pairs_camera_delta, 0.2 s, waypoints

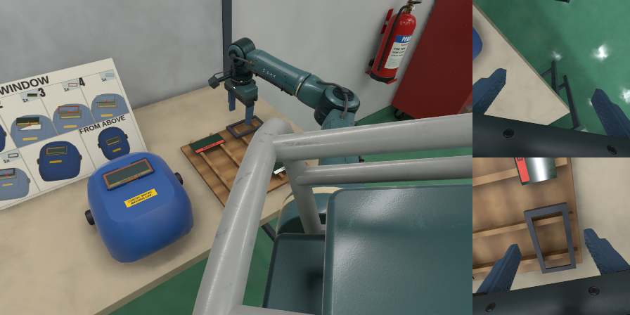R 12 -140 951, -1 71 71, -57 -59 58, 81. L -276 165 228, -1 72 70, -31 66 -68, 110. Base. Camera 646, 1 -72 -70

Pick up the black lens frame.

R: position x=+7 y=+3 z=+8 rotation rx=+0.0 ry=+0.2 rz=+0.2 | base forward=+0 left=+0 turn_left=+0.0
